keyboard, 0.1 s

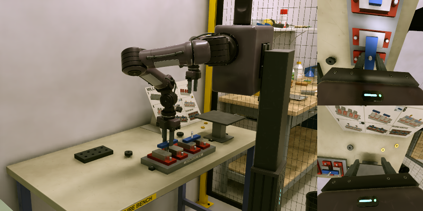R 210 392 1914, 0 100 0, 53 0 85, 66. L 52 545 1432, 0 100 0, 73 0 -68, 30. Base. Camera 1500, 0 25 97, 100 -1 0

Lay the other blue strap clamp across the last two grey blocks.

L> f3 x30
